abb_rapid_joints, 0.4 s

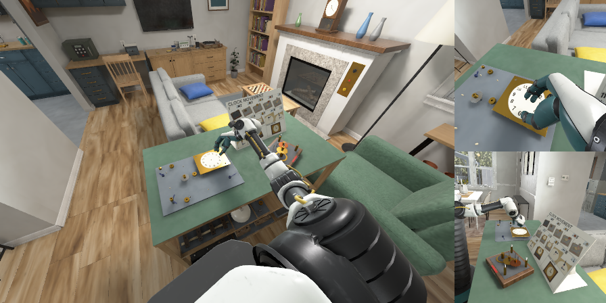R joints 25 34 79 65 -75 13, 540 -342 118, -8 64 -77, 99 -5 -15, 25, tips 15 26 124, 24 67 126, 6 67 125, -10 40 66, -22 40 59. Torso joints 444. Base. Head -35 46. Camera 57 -53 698, 57 -40 -72, -58 -81 0
MoveAbsJ [24.8,34.2,79.4,65.3,-74.6,13.2], vmax, fine, tool0;
g_MoveTo 25.3;
Set_thumb [14.6,26.5,124.3];
Set_index [24.1,67.0,125.6];
Set_middle [6.0,66.6,124.9];
Set_ring [-9.9,39.9,66.0];
Set_little [-21.6,39.5,59.2];
Set_torso [444.0];
Set_base [0.0,0.0,0.0];
Set_head [-35.5,45.8];

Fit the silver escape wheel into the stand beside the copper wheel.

MoveAbsJ [41.6,21.8,54.4,71.7,-83.2,-12.8], vmax, fine, tool0;
g_MoveTo 25.2;
Set_thumb [14.6,26.6,124.3];
Set_middle [6.0,66.5,125.0];
Set_ring [-9.9,39.8,66.0];
Set_little [-21.5,39.6,58.9];
Set_base [0.1,0.1,0.0];
